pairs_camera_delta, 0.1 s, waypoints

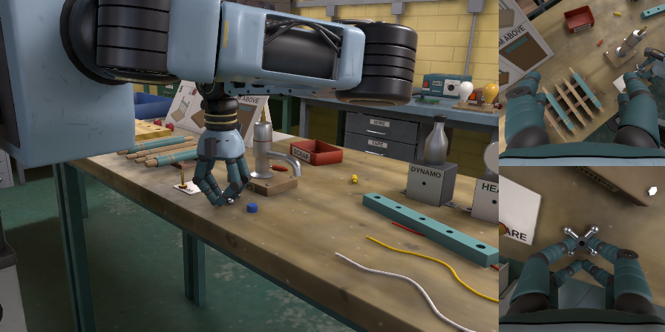R -53 58 813, -1 95 30, 93 12 -35, 14, tips 19 -15 131, 19 15 131, -19 6 128, -19 -6 128. L -163 -252 998, 58 76 29, 9 30 -95, 112, tips 19 66 131, 19 -66 131, -19 -66 131, -19 66 131. Base. Camera 1174, 1 -95 -30

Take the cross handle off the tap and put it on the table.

R: position x=+0 y=+0 z=+0 rotation rx=+0.0 ry=+0.0 rz=+0.1 grip=+1 thumb thumb_x=+0 thumb_y=-2 thumb_z=+0 index index_x=+0 index_y=+2 index_z=+0 middle middle_x=+0 middle_y=+2 middle_z=+0 ring ring_x=+0 ring_y=-2 ring_z=+0 | L: position x=+0 y=+0 z=-1 | base forward=+0 left=+0 turn_left=+0.0
